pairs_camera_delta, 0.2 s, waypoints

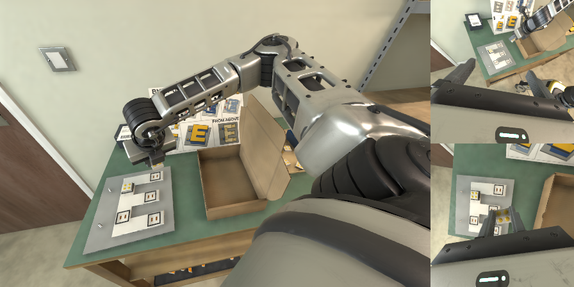R -180 50 480, -23 46 86, 84 -36 41, 31. L -361 56 99, 27 2 96, 93 23 -27, 110. Base. Head -44 40. Camera 526, 0 -76 -65

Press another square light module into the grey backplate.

R: position x=-35 y=+41 z=-2 rotation rx=+0.0 ry=+4.2 rz=+3.6 grip=-30 | L: position x=+0 y=+0 z=+0 rotation rx=+0.0 ry=+0.1 rz=+0.0
